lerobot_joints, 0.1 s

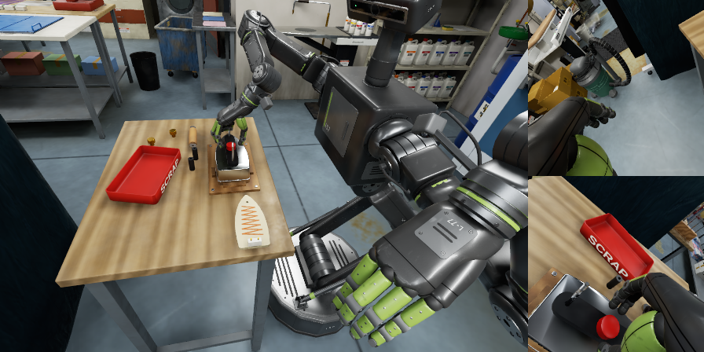R joints 118 35 -106 132 -110 81 -79, 396 -86 954, 0 0 -100, 100 -2 0, 44, tips 15 18 125, 23 76 125, 6 77 125, -10 41 66, -21 39 59. L joints -25 77 84 120 87 -115 27, 270 480 1099, 1 0 -100, -97 -26 -1, 96, tips 15 12 123, 21 -106 124, 4 -106 125, -13 -107 122, -28 -104 102. Torso joints 337. Base. Camera 462 596 1406, -20 -73 -65, -98 20 6
{"right_j1.pos": 117.7, "right_j2.pos": 35.2, "right_j3.pos": -105.9, "right_j4.pos": 132.5, "right_j5.pos": -110.0, "right_j6.pos": 80.6, "right_j7.pos": -78.8, "right_grip.pos": 46, "right_thumb_x.pos": 14.8, "right_thumb_y.pos": 17.8, "right_thumb_z.pos": 124.6, "right_index_x.pos": 23.3, "right_index_y.pos": 76.3, "right_index_z.pos": 125.4, "right_middle_x.pos": 6.0, "right_middle_y.pos": 76.7, "right_middle_z.pos": 125.0, "right_ring_x.pos": -9.7, "right_ring_y.pos": 40.7, "right_ring_z.pos": 65.7, "right_little_x.pos": -21.5, "right_little_y.pos": 39.0, "right_little_z.pos": 59.5, "left_j1.pos": -24.8, "left_j2.pos": 77.0, "left_j3.pos": 84.4, "left_j4.pos": 120.1, "left_j5.pos": 86.6, "left_j6.pos": -115.0, "left_j7.pos": 26.8, "left_grip.pos": 100, "left_thumb_x.pos": 15.0, "left_thumb_y.pos": 12.0, "left_thumb_z.pos": 123.1, "left_index_x.pos": 21.1, "left_index_y.pos": -105.7, "left_index_z.pos": 124.2, "left_middle_x.pos": 4.0, "left_middle_y.pos": -106.2, "left_middle_z.pos": 125.3, "left_ring_x.pos": -12.6, "left_ring_y.pos": -106.9, "left_ring_z.pos": 121.5, "left_little_x.pos": -28.2, "left_little_y.pos": -104.4, "left_little_z.pos": 102.2, "t1.pos": 336.6, "forward.pos": 0.0, "left.pos": 0.0, "turn_left.pos": 0.0}

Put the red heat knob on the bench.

{"right_j1.pos": 116.8, "right_j2.pos": 35.1, "right_j3.pos": -106.5, "right_j4.pos": 132.8, "right_j5.pos": -111.4, "right_j6.pos": 80.4, "right_j7.pos": -78.1, "right_grip.pos": 46, "right_thumb_x.pos": 14.9, "right_thumb_y.pos": 17.5, "right_thumb_z.pos": 124.6, "right_index_x.pos": 23.3, "right_index_y.pos": 76.4, "right_index_z.pos": 125.4, "right_middle_x.pos": 6.0, "right_middle_y.pos": 76.3, "right_middle_z.pos": 125.0, "right_ring_x.pos": -9.7, "right_ring_y.pos": 40.8, "right_ring_z.pos": 65.5, "right_little_x.pos": -21.3, "right_little_y.pos": 38.9, "right_little_z.pos": 59.6, "left_j1.pos": -24.9, "left_j2.pos": 77.0, "left_j3.pos": 84.4, "left_j4.pos": 120.1, "left_j5.pos": 86.6, "left_j6.pos": -115.0, "left_j7.pos": 26.8, "left_grip.pos": 100, "left_thumb_x.pos": 15.0, "left_thumb_y.pos": 12.0, "left_thumb_z.pos": 123.1, "left_index_x.pos": 21.1, "left_index_y.pos": -105.6, "left_index_z.pos": 124.2, "left_middle_x.pos": 4.0, "left_middle_y.pos": -106.2, "left_middle_z.pos": 125.3, "left_ring_x.pos": -12.6, "left_ring_y.pos": -106.9, "left_ring_z.pos": 121.5, "left_little_x.pos": -28.2, "left_little_y.pos": -104.4, "left_little_z.pos": 102.2, "t1.pos": 336.6, "forward.pos": 0.0, "left.pos": 0.0, "turn_left.pos": 0.0}
